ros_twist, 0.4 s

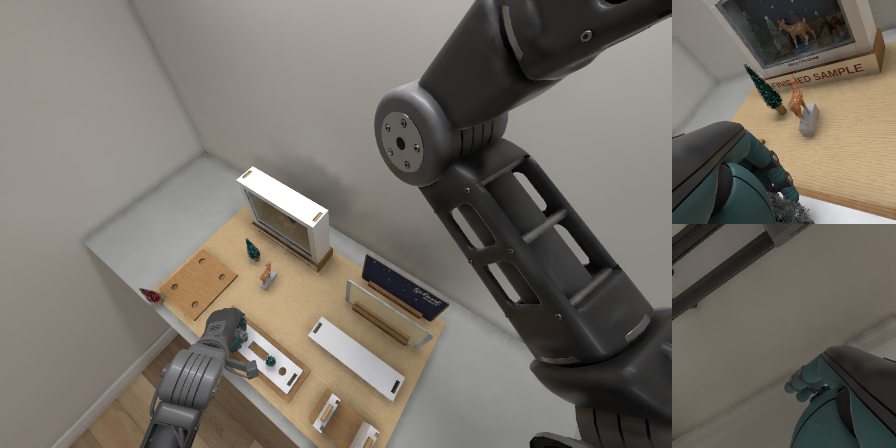R 303 -250 1040, 93 -5 36, -36 0 93, 96, tips 15 -12 123, 21 106 124, 4 106 125, -13 107 122. L 462 60 76, 0 1 -100, -90 43 0, 15, tips 14 -32 124, 23 -61 125, 6 -61 125, -10 -43 55. Base. Head -36 57. Camera 217 -41 767, 44 -32 -84, -58 -81 0

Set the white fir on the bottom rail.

right_twist: {linear: {x: 0.000, y: 0.000, z: 0.000}, angular: {x: 0.00, y: 0.00, z: 0.00}}
right_gripper: {position: 0.096}
right_thumb: {thumb_x: 0.000, thumb_y: 0.000, thumb_z: 0.000}
right_index: {index_x: 0.000, index_y: 0.000, index_z: 0.000}
right_middle: {middle_x: 0.000, middle_y: 0.000, middle_z: 0.000}
right_ring: {ring_x: 0.000, ring_y: 0.000, ring_z: 0.000}
left_twist: {linear: {x: 0.000, y: 0.000, z: 0.000}, angular: {x: 0.00, y: 0.00, z: 0.00}}
left_gripper: {position: 0.017}
left_thumb: {thumb_x: -0.002, thumb_y: 0.032, thumb_z: 0.008}
left_index: {index_x: 0.002, index_y: -0.020, index_z: 0.005}
left_middle: {middle_x: 0.000, middle_y: -0.016, middle_z: 0.004}
left_ring: {ring_x: 0.000, ring_y: 0.000, ring_z: 0.000}
cmd_vel: {linear: {x: 0.000, y: 0.000}, angular: {z: 0.000}}
head: {pan: 0.00, tilt: 0.00}
